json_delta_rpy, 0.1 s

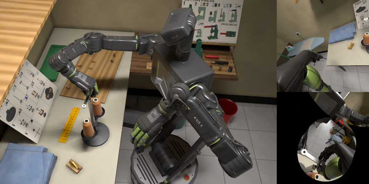R 455 -96 367, 1 0 -100, -79 62 0, 18, tips 15 30 124, 24 62 125, 6 62 126, -10 43 56, -22 42 51. L 342 259 447, 0 -1 -100, -100 0 0, 96, tips 15 12 123, 21 -106 124, 4 -106 125, -13 -107 122, -28 -104 102. Base. Camera 633 724 1311, -31 -58 -75, -89 45 2

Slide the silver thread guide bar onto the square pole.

{"right": {"position": {"x": -0.1, "y": -1.6, "z": -0.4}, "rotation": {"roll": 0.1, "pitch": -0.1, "yaw": 0.3}, "grip": 0.03}, "left": {"position": {"x": 0.1, "y": -0.3, "z": 0.0}}}
